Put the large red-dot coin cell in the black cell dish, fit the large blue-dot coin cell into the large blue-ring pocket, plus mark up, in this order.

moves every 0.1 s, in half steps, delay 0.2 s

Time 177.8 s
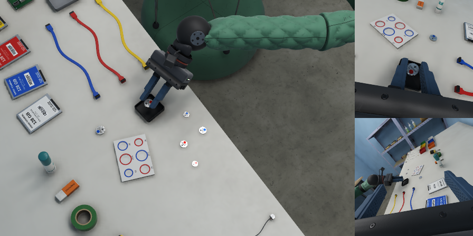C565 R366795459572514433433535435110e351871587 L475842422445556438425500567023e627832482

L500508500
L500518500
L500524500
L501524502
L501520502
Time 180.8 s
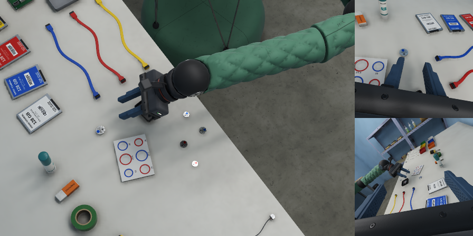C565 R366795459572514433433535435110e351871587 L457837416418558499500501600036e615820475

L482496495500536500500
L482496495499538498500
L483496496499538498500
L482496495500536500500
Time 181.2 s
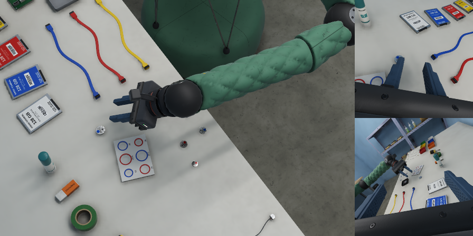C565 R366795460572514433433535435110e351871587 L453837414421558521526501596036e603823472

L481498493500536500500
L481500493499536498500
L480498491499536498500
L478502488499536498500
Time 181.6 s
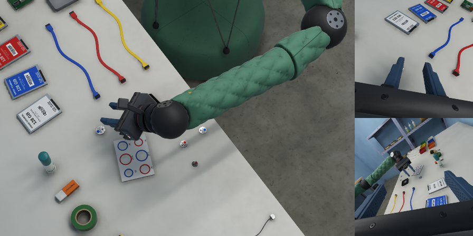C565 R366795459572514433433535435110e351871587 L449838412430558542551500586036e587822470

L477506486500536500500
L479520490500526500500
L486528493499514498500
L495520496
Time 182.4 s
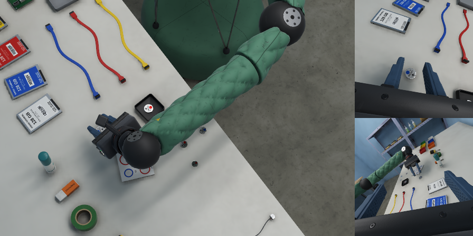C565 R366795460572514433433535435110e351871587 L444843409442559556570500572036e564818470

L499522503
L502528503
L502524503
L502518503
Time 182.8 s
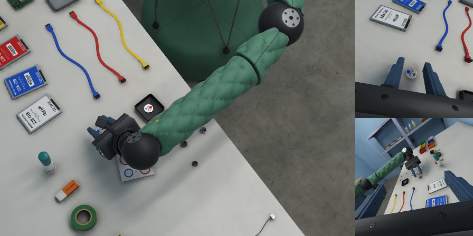C565 R366795459572514433433535435110e351871587 L443848409442559556569500572036e563819470

L502512503
L502506503
hold
hold
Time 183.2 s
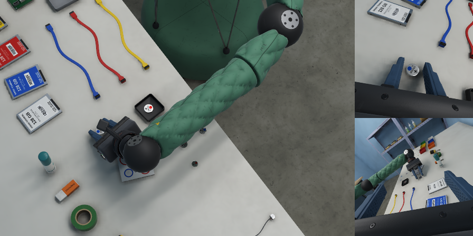C565 R366795460572514433433535435110e351871587 L443851409442559556569500572036e563821471

hold
L503496501500500500464
hold
L502496503
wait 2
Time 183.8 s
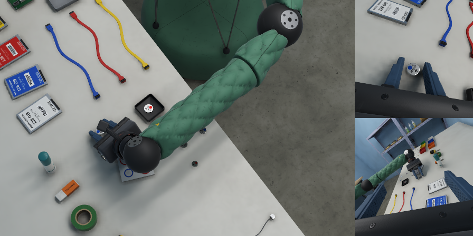C565 R366795460572514433433535435110e351871587 L443851409442559556569500572023e563821471

hold
L502488503
L502476503
L509458496
L522442490
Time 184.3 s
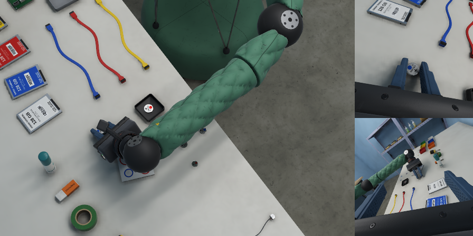C565 R366795459572514433433535435110e351871587 L443849409442559556569500572023e563820470

L546442475500498500500
L571456459501494502500
L588480448501494502500
L596496446500494500500
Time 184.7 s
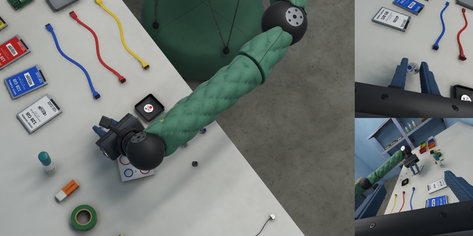C565 R366795460572514433433535435110e351871587 L449840405441559555569500573023e568815469

L583512452500494500500
L566530462
L543540477
L519536493
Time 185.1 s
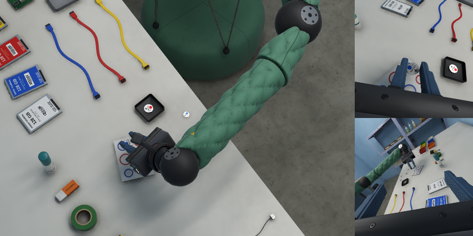C565 R366795460572514433433535435110e351871587 L469842392439558553565500576023e574815468

R502496503 L506524501
hold
L502498503
hold
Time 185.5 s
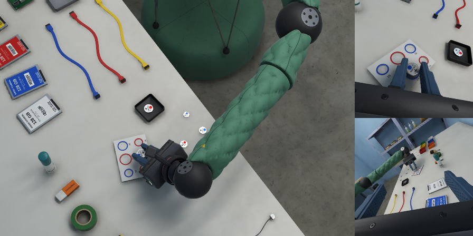C565 R366795460572514433433535435110e351871587 L471848391439559553565499576023e574817469

hold
R503496501 L502502503
L505508504
L505510504
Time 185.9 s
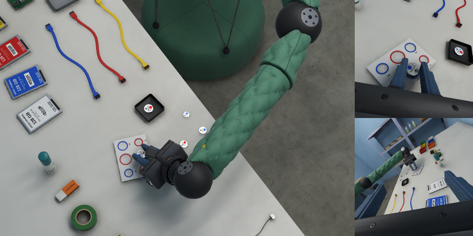C565 R366795460572514433433535435110e351871587 L471848391439559553565500576023e574817469

L502506503
R502496503
hold
hold
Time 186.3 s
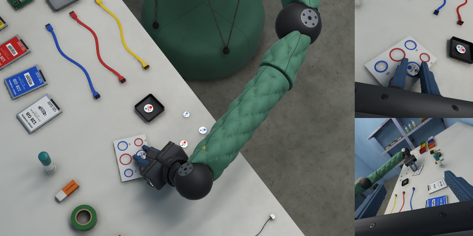C565 R366795460572514433433535435110e351871587 L471850391439559553565500576023e574818469

hold
L502498503
L502498503500498500510
L502498503500498500508
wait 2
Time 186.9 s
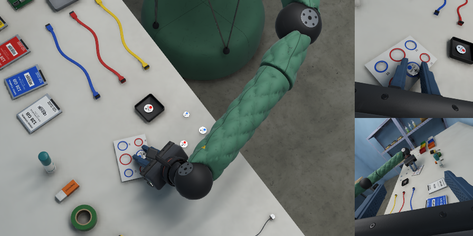C565 R366795460572514433433535435110e351871587 L471850391438558553565499576029e574818469

L502494503
L502482503
L502466503
L504442507498496501500
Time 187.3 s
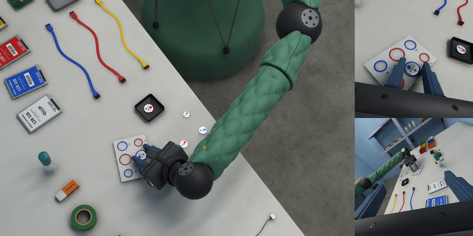C565 R366795459572514433433535435110e351871587 L471848391438559553565499576031e575818469

L508424512498490501540e523472495
L515420516500480500540
L518424521500470500540
L522430526500464500540
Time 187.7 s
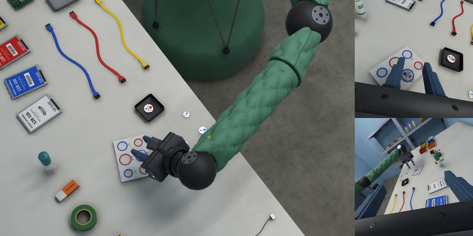C565 R366795460572514433433535435110e351871587 L472836393435559547559500581056e585813468

L523434528501466502535
L522446526501474502500
L518458521501484502500
L511476514500492500500
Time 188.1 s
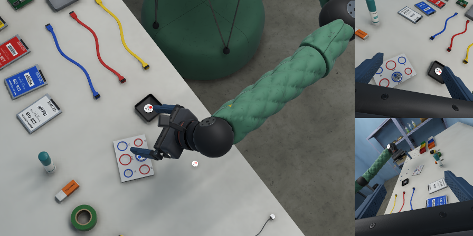C565 R366795460572514433433535435110e351871587 L477822399425559530537500593110e604813471

hold
hold
R502496503 L501496502
hold
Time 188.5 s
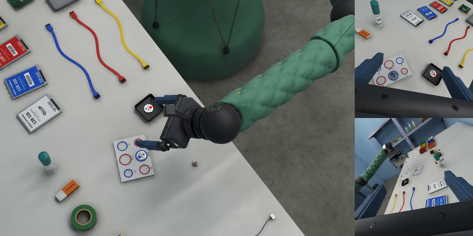C565 R366795459572514433433535435110e351871587 L478820399424559528535500594110e608812471

hold
L502496503
R501496502
hold
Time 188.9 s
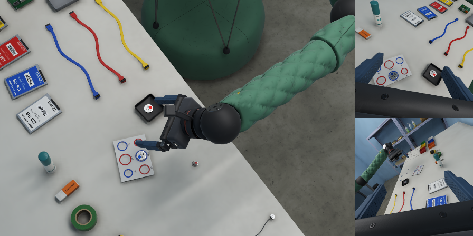C565 R366795460572514433433535435110e351871587 L478820399424559528535500594110e608812471

hold
hold
hold
hold
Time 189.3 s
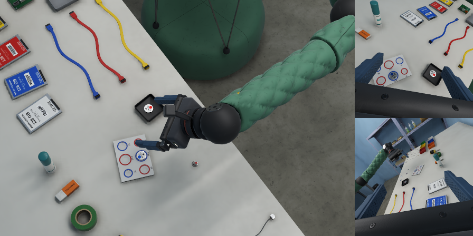C565 R366795459572514433433535435110e351871587 L478820399424559528535500594110e608812471

done
